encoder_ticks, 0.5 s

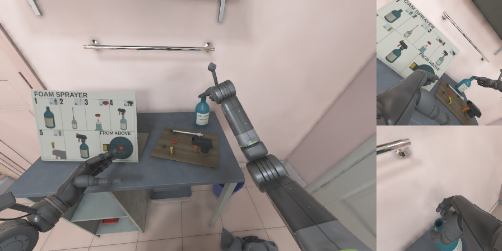R joints 71 15 -25 76 7 -72 94, 780 -199 197, 68 46 -57, 56 -83 0, 47, tips 15 16 124, 24 77 125, 6 78 125, -10 40 66, -21 39 60. L joints 3 14 17 140 59 -60 59, 437 173 127, 36 -92 -18, -93 -36 0, 96, tips 15 12 123, 21 -106 124, 4 -106 125, -13 -107 122, -28 -104 102. Torso joints 174. Base. Head -9 29. Camera 173 -13 486, 77 -13 -63, -15 -99 3
2860,2220,1766,2912,2126,1233,3119,47,15,16,124,24,77,125,6,78,125,-10,40,66,-21,39,60,2082,2211,2243,3638,2714,1370,2717,96,15,12,123,21,-106,124,4,-106,125,-13,-107,122,-28,-104,102,174,0,0,2048,1950,2374

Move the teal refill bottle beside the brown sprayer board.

2829,2221,1767,2913,2113,1260,3128,46,15,16,125,24,78,125,6,78,125,-10,40,67,-21,39,60,2082,2211,2243,3638,2714,1370,2717,96,15,12,123,21,-106,124,4,-106,125,-13,-107,122,-28,-104,102,174,0,0,2048,1949,2374
